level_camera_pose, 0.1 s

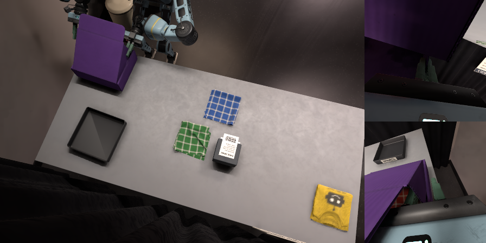R -614 1170 852, -25 59 -77, -95 1 31, 31. L -352 1204 766, -33 3 -94, 94 12 -32, 4. Base. Camera 2142, -4 95 30, 100 4 0
R346792463475559423405501531031 L412801442467503406594512468004 B500500500

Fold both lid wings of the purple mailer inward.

R346792463475559423405501532030 L413801441469502405594514470001
